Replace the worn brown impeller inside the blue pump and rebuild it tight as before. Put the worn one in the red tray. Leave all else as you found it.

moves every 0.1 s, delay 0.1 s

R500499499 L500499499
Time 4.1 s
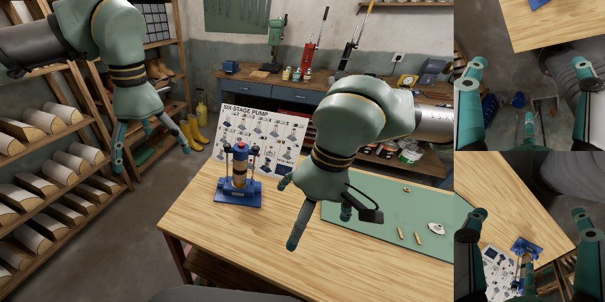C538 R544586306500600500400500509142t500418647i571541647m429541647e612539296 L458563334500600500600500490142t500582647i571459647m429459647e397520303 E506538

B502499506
B508497520
B515495538
B520494552
B523493557
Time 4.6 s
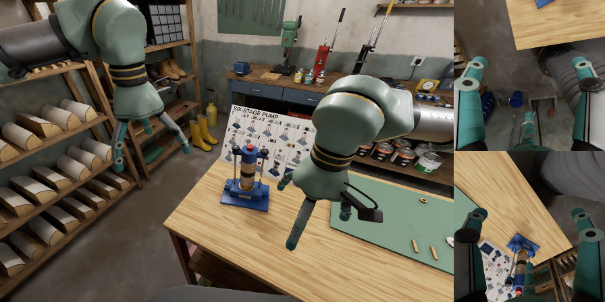C538 R544586307500600500400500509142t500418647i571541647m429541647e613539294 L458563335500600500600500490142t500582647i571459647m429459647e398520305 E506538

B521493553
L500498497 B516495542
B509497524
hold
hold
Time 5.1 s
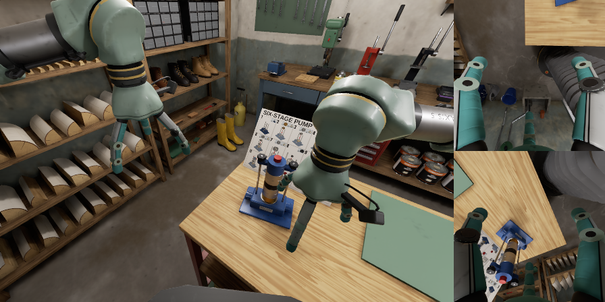C538 R544587305500600500400500509142t500418647i571541647m429541647e612538294 L458564333500600499600500491142t500582647i571459647m429459647e397520301 E506538

hold
hold
hold
hold
hold
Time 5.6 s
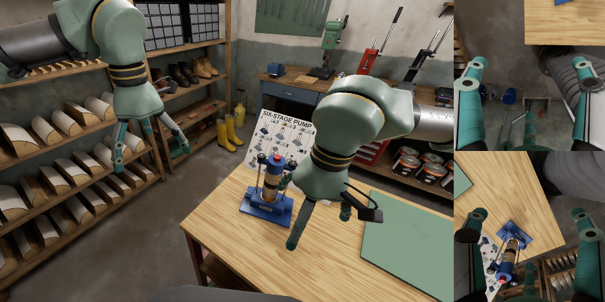C538 R544586306500600500400500509142t500418647i571541647m429541647e612539296 L458563334500600500600500490142t500582647i571459647m429459647e397520303 E506538

hold
L500498497
E490502
E465509
E432517
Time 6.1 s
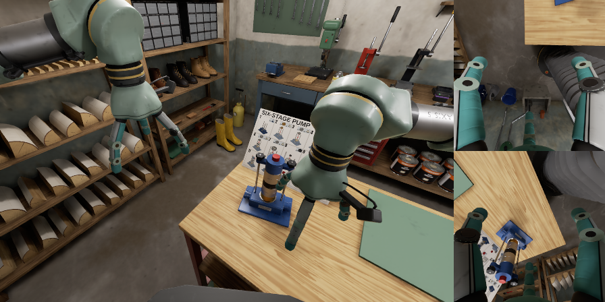C538 R542586307500600500400500507142t500418647i571541647m429541647e611538298 L456563333500600500600500492142t500582647i571459647m429459647e396520301 E504538

E401524
E384528
E385528
E404524
E438516
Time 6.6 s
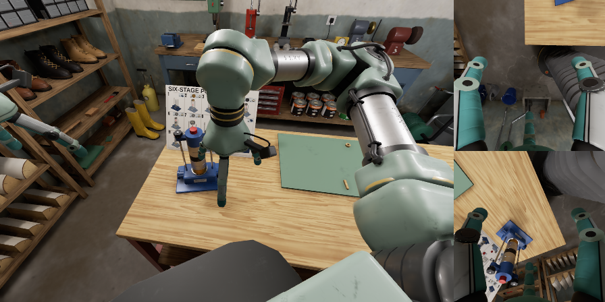C545 R497583318500600500410500457142t500418647i571541647m429541647e561536344 L409561298500600500590500543142t500582647i571459647m429459647e373517239 E474545

hold
hold
hold
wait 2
R501499499
R500499500t500503500i497498500m503498500
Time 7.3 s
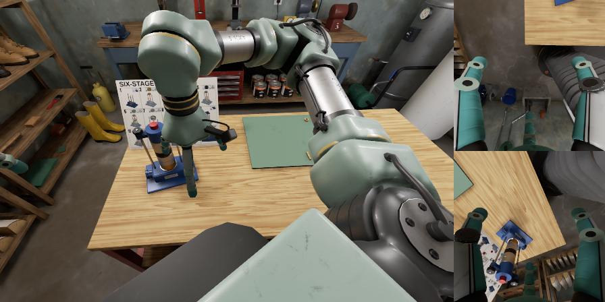C548 R483583316500600500418500443142t500418647i571541647m429541647e542535353 L399560283500600500582500557142t500582647i571459647m429459647e373516219 E465548

R495497509500499500500t500512500i490494500m510494500
R488495519500498500500i490494500m510494500
R479493533500496500500t500510499i491495499m509495499
R472491545500495500500t500507499i491495499m509495499
R466489555500493500500t500505500i490495500m510495500
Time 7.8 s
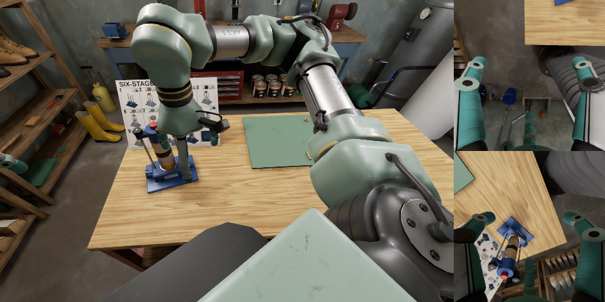C548 R478581323500600499419500441120t500432646i559534647m441534647e541534353 L399560283500600500582500557142t500582647i571459647m429459647e373516219 E465548

R462487562501491501500t500505500i489494500m511494500
R460487564501490501500t500506500i489494500m511494500
R461487564501490501500t500508500i490494500m510494500
R464490558501491501500t500509500i490494500m510494500
R469493551501492501500t500509500i490494500m510494500
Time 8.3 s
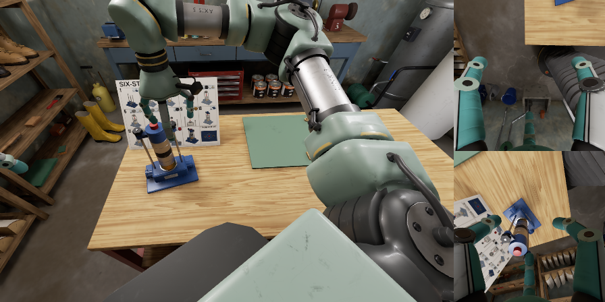C548 R463577347500600499427499432089t500442646i543525647m457525647e534528351 L399560283500600500582500557142t500582647i571459647m429459647e373516219 E465548

R475502540501494501500t500509500i490494500m510494500
R482511531501495500500t500508500i491494500m509494500
R488519520501496500500t500512500i496497500m504497500
R493524512t500512500i496498500m504498500
R497519505501498501500t500511500i498499500m502499500
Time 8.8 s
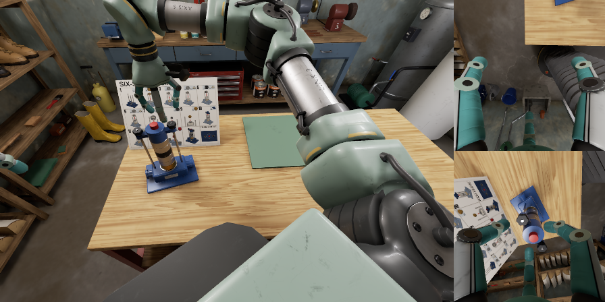C548 R455580361500600499433500426061t500457647i531518647m469518647e524528349 L399560283500600500582500557142t500582647i571459647m429459647e373516219 E465548

Rt500507499i487493497m513493497
Rt500502500i499500500m501500500
Rt500501500
hold
hold
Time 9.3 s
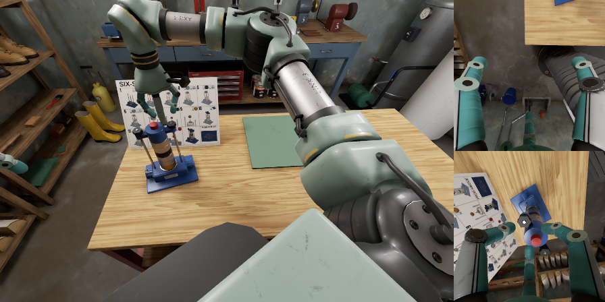C548 R454584362500600500434500425050t500465646i528516646m472516646e524531349 L399560282500600500582500557142t500582647i571459647m429459647e373516219 E465548

hold
Ri501500500
hold
R502498498
hold
hold
R502498499
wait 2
R504504501500519500500t500504500i496498500m504497500
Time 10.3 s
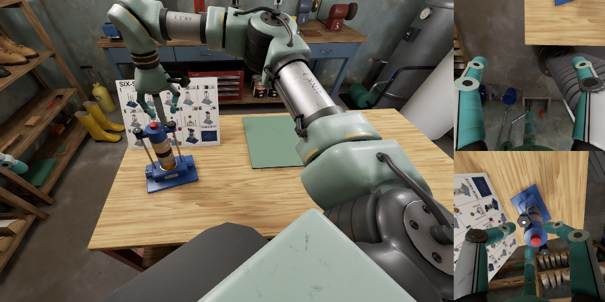C548 R454584362500600500434500425052t500466646i529517647m471517647e524531349 L399560283500600500582500557142t500582647i571459647m429459647e373516219 E465548

R506508502500539500500
R508513503500555500500t500504500i496498500m504497500
R508514503500561500500t500504500i496498500m504498500
R508515503500563500500t500504500i496498500m504498500
R508514503500560500500t500504500i496497500m504498500
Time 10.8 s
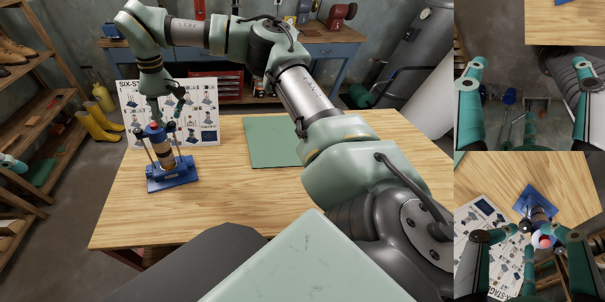C548 R456587363500600500407500464042t500471646i525515646m475514647e526535351 L399560283500600500582500557142t500582647i571459647m429459647e373516219 E465548

R506510502500545500500t500504500i496497500m504498500
Rt500504500i496497500m504498500
Rt500504500i496498500m504498500
Rt500504500i496498500m504497500
Rt500504500i496498500m504497500
